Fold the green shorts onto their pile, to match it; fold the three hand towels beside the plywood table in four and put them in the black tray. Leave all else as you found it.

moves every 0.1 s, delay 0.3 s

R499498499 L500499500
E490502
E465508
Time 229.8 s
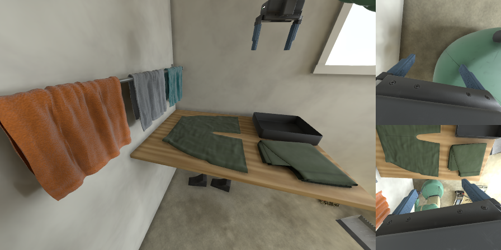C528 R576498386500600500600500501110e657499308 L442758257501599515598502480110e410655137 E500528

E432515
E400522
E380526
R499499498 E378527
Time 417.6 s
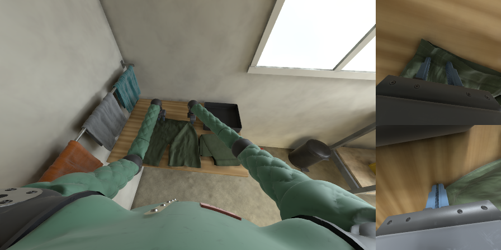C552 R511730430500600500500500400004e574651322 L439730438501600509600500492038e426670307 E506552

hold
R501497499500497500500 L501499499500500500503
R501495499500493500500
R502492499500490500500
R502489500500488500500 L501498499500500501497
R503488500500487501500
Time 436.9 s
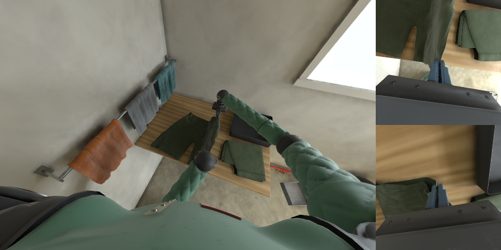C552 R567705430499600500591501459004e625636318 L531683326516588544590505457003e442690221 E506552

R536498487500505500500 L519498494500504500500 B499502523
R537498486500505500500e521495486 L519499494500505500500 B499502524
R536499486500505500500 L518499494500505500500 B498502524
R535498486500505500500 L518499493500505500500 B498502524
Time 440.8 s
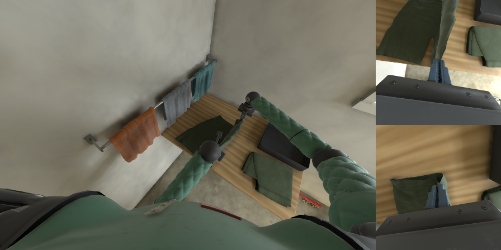C552 R609699419500600500576500435004e649631301 L540668334533583545576505436003e443691239 E506552

hold
hold
hold
hold
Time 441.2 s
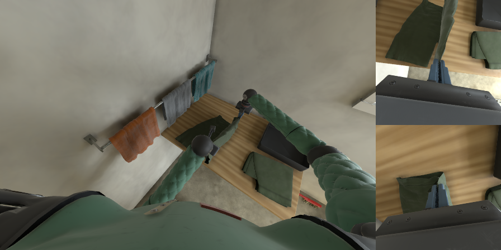C552 R606697422500600499576500435004e647631302 L535664338534582547576505436003e442691241 E506552

hold
hold
hold
hold
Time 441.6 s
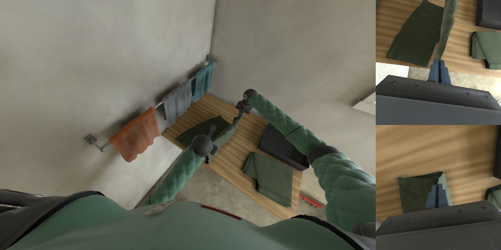C552 R606697422500600500576500435004e647631303 L535664339533582547577505436003e441691241 E506552

hold
hold
hold
hold
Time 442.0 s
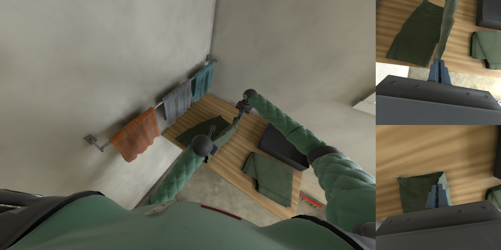C552 R606697422500600500576500435004e647631302 L535664338533582547577505436003e441691241 E506552

hold
hold
hold
hold
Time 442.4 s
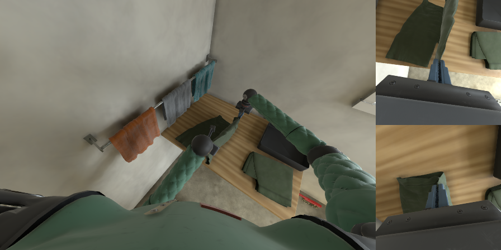C552 R606697422500600500576500435004e647631303 L535664338533582547577505436003e441691241 E506552

hold
hold
hold
hold
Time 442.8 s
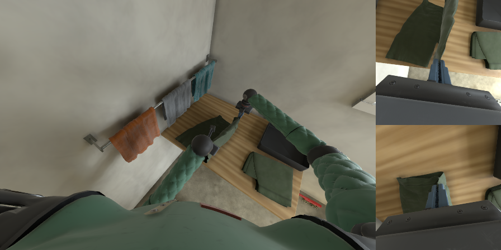C552 R606697422500600500576500435004e647631303 L535664338533582547577505436003e441691241 E506552

hold
hold
hold
hold
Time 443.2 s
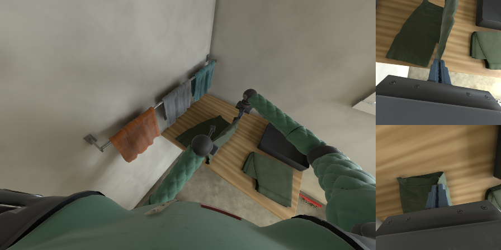C552 R606697422500600500576500435004e647631303 L535664338533582547577505436003e441691241 E506552

hold
hold
hold
hold
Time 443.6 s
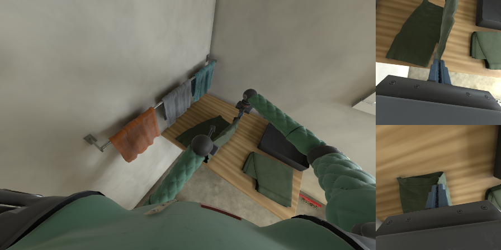C552 R606697422500600500576500435004e647631303 L535664338533582547577505436003e441691241 E506552

hold
R497498502 L495498501
R494499504 L492499504
R492499506 L490500507501499501500
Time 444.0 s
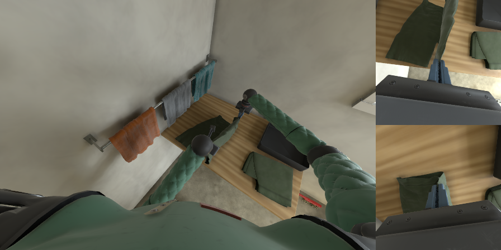C552 R606697422500600500576500435004e647631303 L535664338533582547577505436003e441691241 E506552

R492499506 L489500508
R492499507 L488500509501499501500
R492500506 L487501509
R491500507 L487503510501500502500
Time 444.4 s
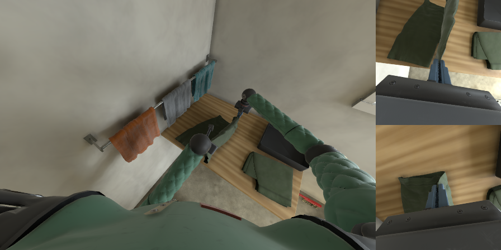C552 R604697424500600500576500435004e644631305 L532665341532582548577506437003e439691242 E506552

R490501507500500499500 L486506512500500503500
R490501507 L485510513500499503500
R490502508500500498500 L485514514500499503500
R490503508 L484516515500499503500
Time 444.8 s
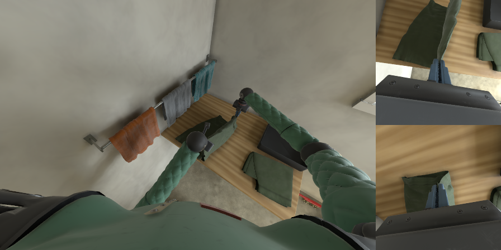C552 R601698427500600500576500435004e642631307 L528666345531582548577508437003e437691244 E506552

R489504508499500498500 L483518516499499503500
R489504509 L481519517499499504500
R487504510499500498500e479497520 L480519518499499504500
R488505511499500498500e479496520 L477518520499499504500
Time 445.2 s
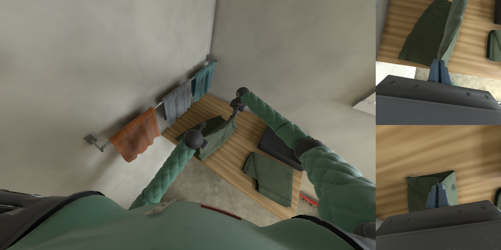C552 R597700430502600499576498435004e636632312 L521673352526584548577512438003e431690247 E506552

R487505511499500498500 L476518521499499504500
R487507511499500498500 L475519522499499504500
R486507512499500498500 L475519521499499504500
R487507511499500498500 L474519521499499504500
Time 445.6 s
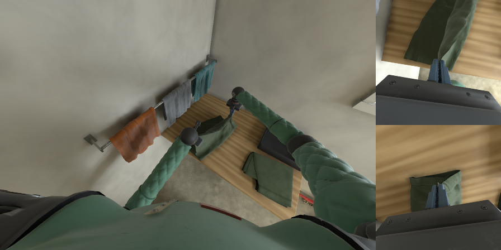C552 R593703435504600497576495435004e631631317 L514681359521586547578515439003e427689249 E506552

R488507510499500498500 L476519520499499504500
R490508509 L479521518498499504500
R490508508499500499500 L482521515498499504500
R492508507499500499500 L484521514498500503500
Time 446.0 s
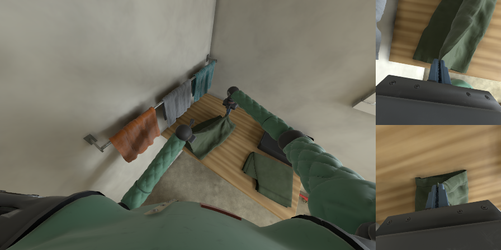C552 R588707440507600495576492435004e623631323 L504689369515588545577518439003e421688253 E506552

R492508507500500498500 L485521513498500502500
R493509506 L486521512498500502500
R492509505500500499500 L487521510497499502500
R495509504499500499500 L488520509498499502500
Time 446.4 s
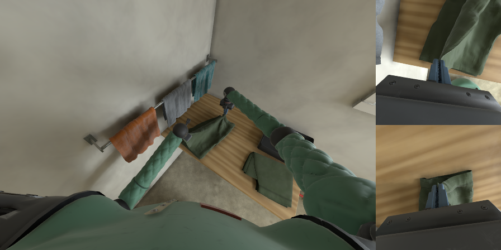C552 R584712444509599493575489435004e614631328 L495700377510590542577520439003e416687257 E506552

R495509504 L490520508498500502500
R496509503 L491520507498500502500
R496508503500500499500 L492518506498500501500
R497507502 L494516505498500501500
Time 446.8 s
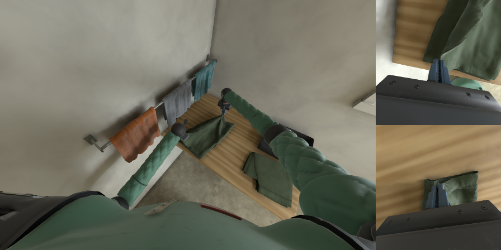C552 R581716446510599493575488435004e609631330 L491708381507592540577520439003e415686258 E506552

R497506502 L495515504
R497505501 L496514503499500501500
R498504501500500499500 L496512502499500501500
L497506501499500501500
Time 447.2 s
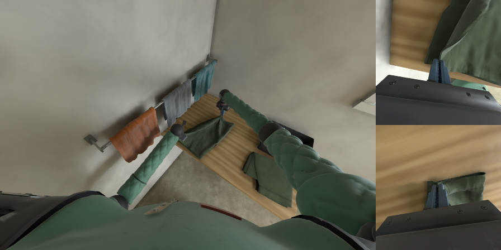C552 R580721448511599492575487435004e602631333 L488718384505593536576520438004e415686260 E506552

hold
hold
R500498498
hold
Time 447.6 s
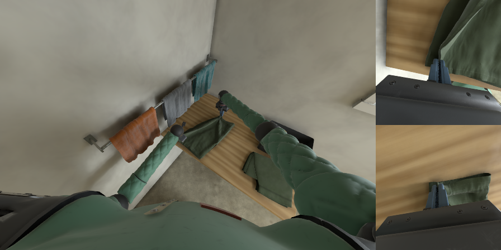C552 R579723449512599492575486435004e600630334 L486722385505594535576519438004e415686260 E506552

hold
L500499499
L501499499
L501498499
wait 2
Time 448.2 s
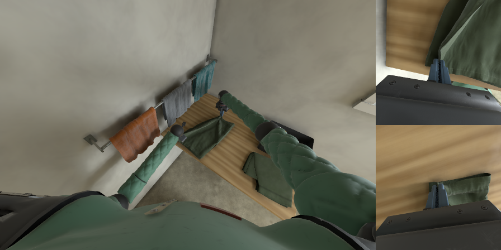C552 R579723449512599492575486435004e600630334 L487722385504594535576520438004e415686261 E506552

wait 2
R498501500500500501500 L498503500501500501500
R497504501501500502500 L496506500501499502500
R496504501 L495506500501499502500
R497502501501500502510 L495504501501500502505
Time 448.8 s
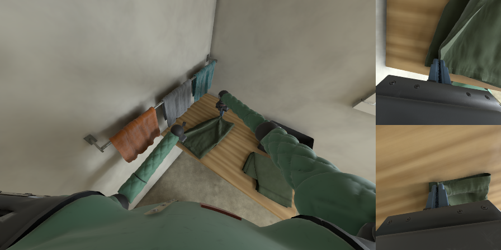C552 R579723449512599492575486435004e600630334 L487722385504594535576520438004e415686261 E506552

R497500501501500502505 L495502501502500502500
R497500501502500501505 L496501501502499502510
R496500501502500501500 L497500501502499502500
R496499501501500501513 L496499502502500503507
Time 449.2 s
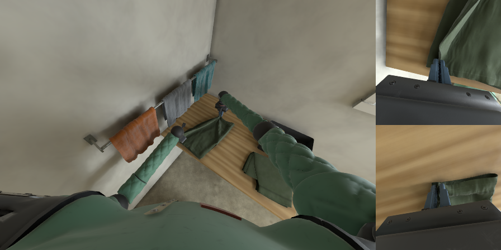C552 R578725450508599494575490435010e597631334 L485725386501593537576524439007e414686260 E506552

R496498501501500502500 L496499503502500503500
R495498501501500502507 L496500503502500502506
R495499502501500501500 L495500502502499502500
R493498503502500501500 L494499502502499503500
